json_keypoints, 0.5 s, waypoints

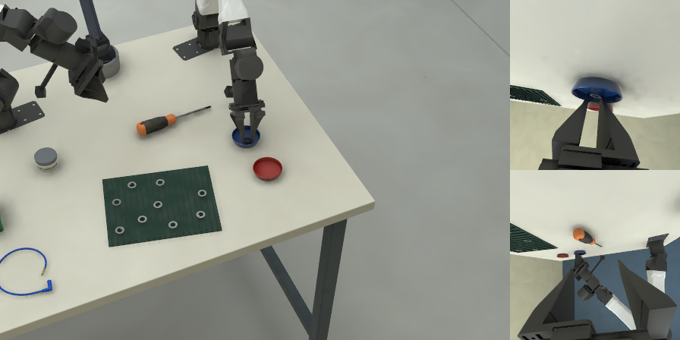R 207 -85 121, 33 72 -61, -93 35 -8, 75. L 446 175 17, 60 -25 -76, 38 93 0, 19. Camera 1582 -594 1398, -55 39 -74, 55 83 2
{"right": {"points": [168.0, -172.1, 194.0, 251.4, -102.2, 124.5, 162.8, -68.7, 116.9]}, "left": {"points": [373.9, 204.4, 108.8, 453.1, 192.9, 17.2, 438.3, 156.5, 17.4]}}

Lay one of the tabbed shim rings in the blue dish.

{"left": {"points": [374.6, 204.2, 109.3, 454.5, 196.1, 17.2, 437.0, 153.3, 17.4]}}
